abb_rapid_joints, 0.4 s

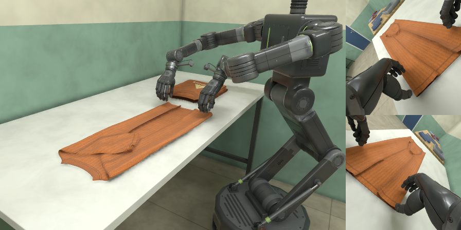R joints 69 51 -84 88 91 -44 -25, 517 -204 59, 0 1 -100, 57 82 1, 50, tips 15 14 124, 21 79 125, 4 79 125, -13 80 122, -28 81 109. L joints 74 3 -102 105 45 -109 134, 362 -35 55, -2 0 -100, -85 -53 2, 55, tips 15 -11 125, 21 -80 125, 4 -81 125, -13 -81 122, -27 -83 111. Torso joints 321. Base. Camera 760 1086 481, -19 -91 -37, -98 19 3
T_ROB_R: MoveAbsJ [69.1,50.8,-83.7,88.2,91.3,-43.6,-25.0], vmax, fine, tool0;
T_ROB_R: g_MoveTo 49.9;
T_ROB_R: Set_thumb [15.2,14.3,124.3];
T_ROB_R: Set_index [21.0,79.3,125.3];
T_ROB_R: Set_middle [4.1,79.1,125.1];
T_ROB_R: Set_ring [-12.6,79.8,122.0];
T_ROB_R: Set_little [-27.5,81.4,109.4];
T_ROB_L: MoveAbsJ [73.6,2.8,-101.7,104.7,45.0,-109.1,134.3], vmax, fine, tool0;
T_ROB_L: g_MoveTo 54.8;
T_ROB_L: Set_thumb [15.1,-10.7,124.8];
T_ROB_L: Set_index [21.0,-80.4,125.5];
T_ROB_L: Set_middle [4.3,-80.5,125.2];
T_ROB_L: Set_ring [-12.7,-80.8,121.7];
T_ROB_L: Set_little [-26.8,-82.6,110.9];
Set_torso [320.9];
Set_base [0.0,0.0,0.0];

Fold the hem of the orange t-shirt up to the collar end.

T_ROB_R: MoveAbsJ [68.4,50.4,-83.9,87.6,91.1,-42.9,-25.4], vmax, fine, tool0;
T_ROB_R: g_MoveTo 50.2;
T_ROB_R: Set_thumb [15.3,14.0,124.3];
T_ROB_R: Set_index [21.0,79.5,125.3];
T_ROB_R: Set_ring [-12.7,79.7,122.0];
T_ROB_L: MoveAbsJ [71.7,-2.3,-100.4,98.0,43.7,-111.1,134.8], vmax, fine, tool0;
T_ROB_L: g_MoveTo 44.8;
T_ROB_L: Set_thumb [15.1,-20.1,123.8];
T_ROB_L: Set_index [21.0,-74.5,125.5];
T_ROB_L: Set_middle [4.3,-76.8,125.2];
T_ROB_L: Set_ring [-12.7,-79.6,121.7];
T_ROB_L: Set_little [-27.8,-90.4,109.0];
Set_base [0.1,0.0,0.0];
